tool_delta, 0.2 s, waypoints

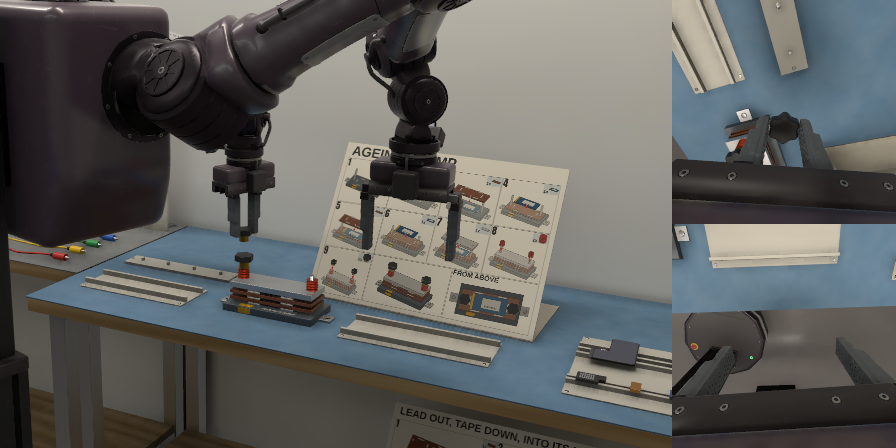R 115 347 1155, 0 100 0, 94 0 -35, 110. L -153 433 1516, 1 100 1, 70 -1 72, 32. Base. Camera 549, 1 27 96, 100 -4 0

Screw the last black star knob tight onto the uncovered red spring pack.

R500500500 L448498481501501451492 B500500500
